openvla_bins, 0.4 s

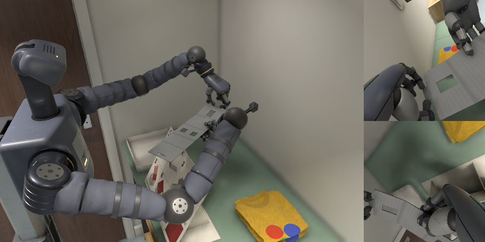R 95 19 1157, -54 -28 79, 27 83 48, 0, tips 15 40 123, 21 52 126, 3 50 124, -12 48 122, -27 49 110. L 145 -55 1251, 8 82 56, -79 -29 54, 13, tips 18 -27 108, 18 -64 109, 6 -45 63, -10 -42 57, -22 -41 52. Camera 993, -6 -85 -52

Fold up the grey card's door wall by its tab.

128 128 128 128 128 128 0 128 128 128 128 128 128 128 128 128 128 128 128 128 128 128 122 114 111 167 143 102 0 128 128 128 128 128 128 128 128 128 127 127 128 128 128 128
